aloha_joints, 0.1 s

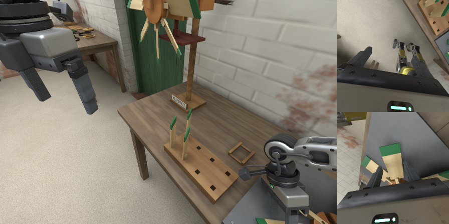R joints 90 32 -123 97 -80 83 -46, 343 -213 61, -40 -29 -87, 86 22 -46, 58. L joints 5 119 23 127 -50 92 -137, 278 293 376, 0 0 -100, 0 -100 0, 110. Torso joints 456. Base. Camera 121 29 540, 73 26 -63, 34 -94 0
[0.081, 2.084, 0.397, 2.223, -0.879, 1.599, -2.395, 1.00, 1.573, 0.560, -2.148, 1.697, -1.396, 1.456, -0.797, 0.53, 0.456, 0.000, 0.000, 0.000]

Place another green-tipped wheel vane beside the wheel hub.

[0.080, 2.085, 0.398, 2.223, -0.879, 1.599, -2.395, 1.00, 1.595, 0.552, -2.118, 1.677, -1.364, 1.481, -0.820, 0.53, 0.456, 0.000, 0.000, 0.000]
